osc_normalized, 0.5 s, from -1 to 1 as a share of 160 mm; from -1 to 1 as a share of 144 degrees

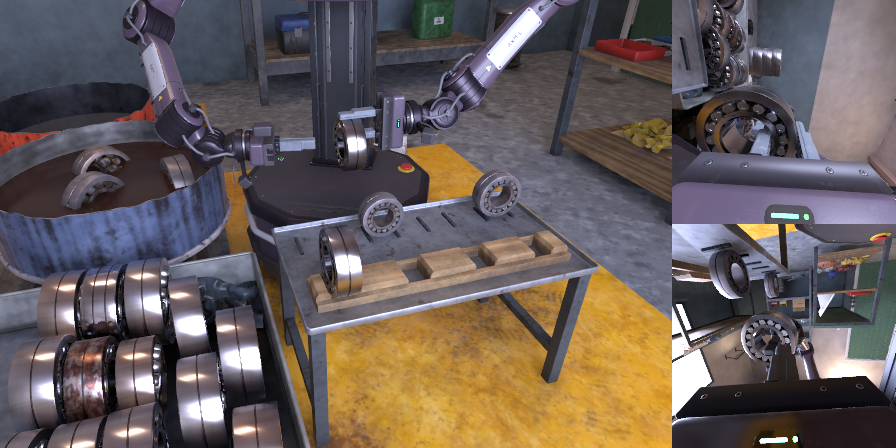R 282 4 474, -27 96 0, -96 -27 -1, 0. L 292 80 521, 47 -88 0, 1 0 100, 29. Base. Camera 1224 264 872, -83 -18 -52, -21 98 -1

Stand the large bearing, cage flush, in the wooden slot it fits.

[-0.018, -0.042, -0.055, 0.001, -0.001, -0.139, 1.00, 0.570, 0.391, -0.050, 0.000, 0.000, 0.000, 1.00, 0.000, 0.000, 0.000]
